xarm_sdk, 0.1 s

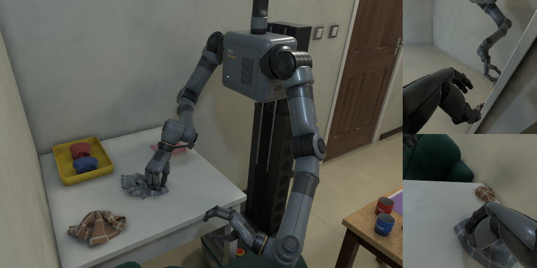R 536 77 797, 3 2 -100, 90 44 3, 10, tips 16 34 123, 25 60 124, 6 60 125, -14 60 121. L 482 364 807, 65 -65 -40, 1 54 -84, 52, tips 17 -12 124, 27 -81 125, 6 -81 125, -16 -81 121. Base. Camera 860 925 1477, -46 -76 -46, -86 51 0
right.set_servo_cartesian([535.8, 77.1, 797.3, 178.2, -0.2, 115.9])
right.set_gripper_position(90)
right.move_thumb(16.5, 33.6, 123.3)
right.move_index(24.7, 60.3, 124.4)
right.move_middle(5.6, 60.3, 124.5)
right.move_ring(-13.8, 60.3, 121.3)
left.set_servo_cartesian([482.1, 363.5, 806.8, -115.5, 20.7, -144.6])
left.set_gripper_position(462)
left.move_thumb(16.7, -12.5, 123.8)
left.move_index(26.6, -80.9, 124.8)
left.move_middle(5.6, -81.3, 125.1)
left.move_ring(-15.6, -81.1, 121.0)
base.move(0.0, 0.0, 0.0)

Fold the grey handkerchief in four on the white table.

right.set_servo_cartesian([520.4, 108.9, 794.2, 178.2, -0.2, 110.9])
right.set_gripper_position(99)
right.move_thumb(17.0, 33.0, 123.5)
right.move_index(24.4, 60.4, 124.4)
right.move_middle(5.6, 60.5, 124.6)
right.move_ring(-13.8, 60.4, 121.4)
left.set_servo_cartesian([482.5, 363.7, 806.3, -115.5, 20.7, -144.6])
left.set_gripper_position(465)
left.move_thumb(16.8, -12.3, 123.8)
left.move_index(26.4, -81.1, 124.8)
left.move_middle(5.6, -81.5, 125.1)
left.move_ring(-15.4, -81.3, 121.1)
